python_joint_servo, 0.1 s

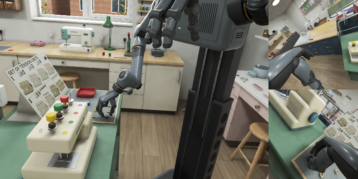R joints -15 54 -50 104 -24 -49 100, 359 -297 39, 1 0 -100, 93 -37 1, 27, tips 17 25 124, 25 69 125, 6 68 125, -13 40 67. L joints 37 67 -12 127 61 -95 48, 549 258 542, 0 0 -100, -100 0 0, 96, tips 17 13 122, 29 -106 123, 6 -107 125, -18 -107 121. Torso joints 865. Camera 858 515 597, -59 -70 -40, -78 62 6
right.servo_j([-0.254, 0.942, -0.865, 1.808, -0.422, -0.854, 1.751])
right.gripper.move(0.027)
right.move_thumb(0.017, 0.025, 0.124)
right.move_index(0.025, 0.069, 0.125)
right.move_middle(0.006, 0.068, 0.125)
right.move_ring(-0.013, 0.040, 0.067)
left.servo_j([0.641, 1.173, -0.218, 2.210, 1.061, -1.660, 0.838])
left.gripper.move(0.096)
left.move_thumb(0.017, 0.013, 0.122)
left.move_index(0.029, -0.106, 0.123)
left.move_middle(0.006, -0.107, 0.125)
left.move_ring(-0.018, -0.107, 0.121)
torso.move(0.865)

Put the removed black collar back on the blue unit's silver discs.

right.servo_j([-0.238, 0.939, -0.885, 1.781, -0.434, -0.844, 1.777])
right.gripper.move(0.022)
right.move_thumb(0.017, 0.028, 0.123)
right.move_index(0.026, 0.067, 0.125)
right.move_middle(0.006, 0.067, 0.124)
right.move_ring(-0.013, 0.040, 0.066)
left.servo_j([0.643, 1.173, -0.218, 2.209, 1.062, -1.661, 0.838])
